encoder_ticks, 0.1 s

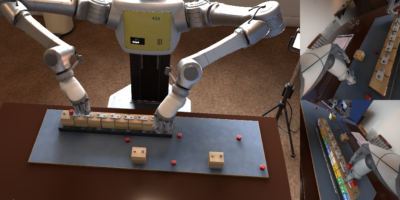R joints 106 85 -110 134 71 -33 42, 563 -216 107, 3 3 -100, 76 64 5, 6, tips 17 34 122, 19 64 124, 7 48 73, -11 44 65. L joints 111 63 -106 120 75 -39 55, 640 101 136, 0 0 -100, -82 57 0, 15, tips 16 -29 122, 17 -73 123, 7 -47 80, -11 -43 71. Torso joints 501. Base. Camera 1442 102 1116, -69 -5 -72, -7 100 1
3258,3018,800,3578,2857,1676,2528,6,17,34,122,19,64,124,7,48,73,-11,44,65,3306,2769,847,3409,2905,1604,2673,15,16,-29,122,17,-73,123,7,-47,80,-11,-43,71,501,0,0,2048

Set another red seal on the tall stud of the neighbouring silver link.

3255,3016,800,3577,2853,1677,2530,0,17,37,121,19,61,122,7,48,73,-11,45,64,3306,2769,847,3409,2905,1604,2673,15,16,-28,122,17,-73,123,7,-47,80,-11,-44,70,501,0,0,2048
